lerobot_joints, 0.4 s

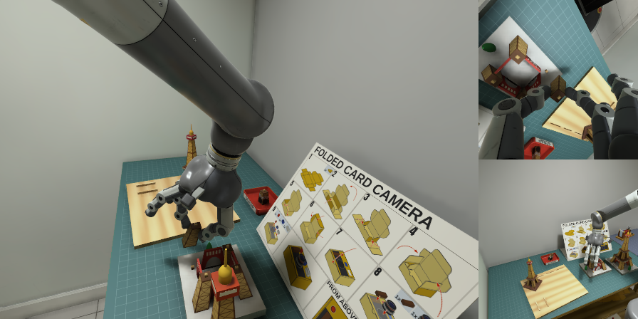R joints 32 43 45 99 -37 74 -142, 552 63 130, -26 21 -94, -71 63 33, 23, tips 0 -25 176, 30 95 176, 0 22 178, -30 94 176. Torso joints 752. Base. Camera 503 -371 480, 28 87 -40, 96 -28 5
{"j1.pos": 32.2, "j2.pos": 43.2, "j3.pos": 44.6, "j4.pos": 99.2, "j5.pos": -37.4, "j6.pos": 73.8, "j7.pos": -142.1, "grip.pos": 15, "thumb_x.pos": 0.0, "thumb_y.pos": -24.6, "thumb_z.pos": 175.5, "index_x.pos": 30.3, "index_y.pos": 94.5, "index_z.pos": 175.8, "middle_x.pos": 0.0, "middle_y.pos": 21.7, "middle_z.pos": 177.9, "ring_x.pos": -30.3, "ring_y.pos": 93.9, "ring_z.pos": 176.2, "t1.pos": 752.1, "forward.pos": 0.0, "left.pos": 0.0, "turn_left.pos": 0.0}

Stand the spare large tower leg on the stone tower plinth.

{"j1.pos": 32.5, "j2.pos": 46.6, "j3.pos": 42.4, "j4.pos": 98.6, "j5.pos": -38.9, "j6.pos": 71.4, "j7.pos": -142.9, "grip.pos": 5, "thumb_x.pos": 0.0, "thumb_y.pos": -13.7, "thumb_z.pos": 171.9, "index_x.pos": 30.3, "index_y.pos": 94.6, "index_z.pos": 175.7, "middle_x.pos": 0.0, "middle_y.pos": 4.8, "middle_z.pos": 171.5, "ring_x.pos": -30.3, "ring_y.pos": 94.7, "ring_z.pos": 176.2, "t1.pos": 752.1, "forward.pos": -0.1, "left.pos": 0.0, "turn_left.pos": 0.0}
